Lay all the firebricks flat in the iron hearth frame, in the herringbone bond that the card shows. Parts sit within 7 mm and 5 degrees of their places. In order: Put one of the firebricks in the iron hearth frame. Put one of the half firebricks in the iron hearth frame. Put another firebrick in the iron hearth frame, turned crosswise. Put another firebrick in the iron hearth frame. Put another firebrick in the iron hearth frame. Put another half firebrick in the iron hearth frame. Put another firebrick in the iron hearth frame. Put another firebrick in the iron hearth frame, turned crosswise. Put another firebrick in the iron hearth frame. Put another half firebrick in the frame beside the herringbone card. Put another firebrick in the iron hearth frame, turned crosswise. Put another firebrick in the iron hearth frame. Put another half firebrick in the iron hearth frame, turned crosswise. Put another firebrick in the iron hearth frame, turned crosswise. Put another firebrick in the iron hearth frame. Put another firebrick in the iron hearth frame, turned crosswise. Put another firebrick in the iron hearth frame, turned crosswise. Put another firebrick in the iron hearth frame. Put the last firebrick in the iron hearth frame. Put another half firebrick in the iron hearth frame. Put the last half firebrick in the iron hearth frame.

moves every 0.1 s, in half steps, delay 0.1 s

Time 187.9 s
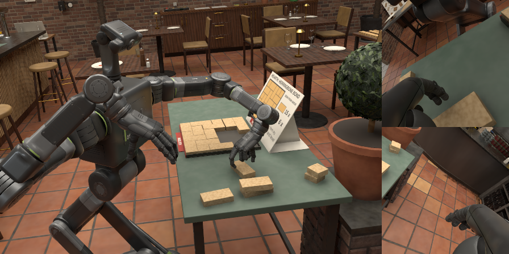C524 R464603453500600500600500492096t515488623i521606624m504606625r487607622l472604602e384597420 L540678567500600500593500537074t515498624i523409626m506408625r490460566l478461559e523614634

hold
hold
L499500504
hold
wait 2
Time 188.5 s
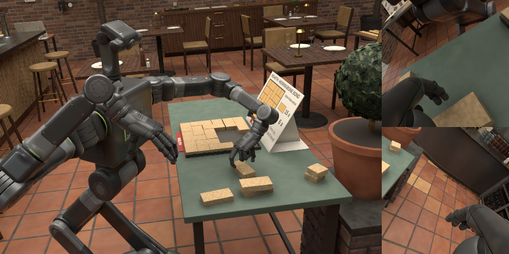C524 R464603453500600500600500492096t515488623i521606624m504606625r487607622l472604602e384597420 L540678568500600500593500537074t515498624i523409626m506408625r490460566l478461559e523614635

L496520499501502499500t500498500i500502500m500503500
L494538497t500492500i500508500m500508500
L494538497t500488500i500511500m500512500
L497520500t500489500i500511500m500512500
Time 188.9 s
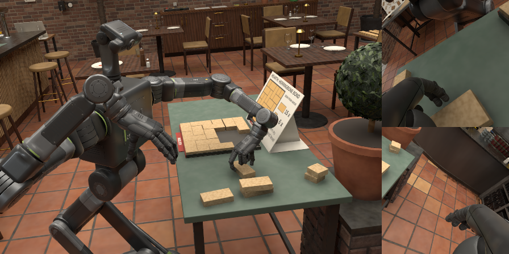C524 R464603453500600500600500492096t515488623i521606624m504606625r487607622l472604602e384597420 L540684567500600500593500536060t515491625i523416626m506416625r490460566l478461559e523616634

Lt500490500i500511500m500511500
Lt500501500i501500500m500501500
Lt501489499i500504500m500504499r500500498l500500499
Lt502476496i499509498m500509497r500500497l501500497
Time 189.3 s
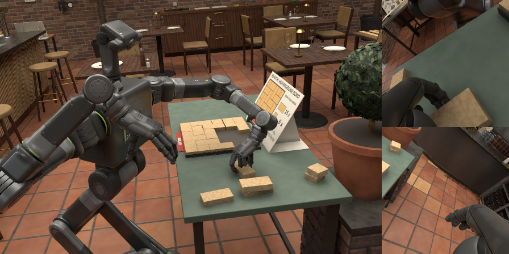C524 R464603453500600500600500492096t515488623i521606624m504606625r487607622l472604602e384597420 L539685567501600500593499536054t515489625i524420626m506420626r490460566l478461559e523617634

Lt503469493i498514497m499514496
Lr500500497l501499497
L499496504t503469493i499517498m499517496r500500497
L498474514500494500500l500500498e494482519
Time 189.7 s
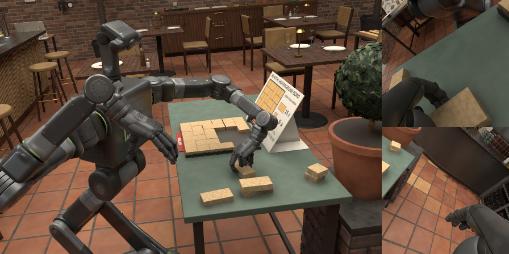C524 R464603453500600500600500492096t515488623i521606624m504606625r487607622l472604602e384597420 L539685567501600500593499536051t515486624i523420625m506420625r491460562l479460556e523617634

L497452535500486500500r500500497l500500498e482470543
L494436571499470499500e458464584
L491440606499456499500m500516496r499500497l500499498e430470613
L487450631499446501500e409472623
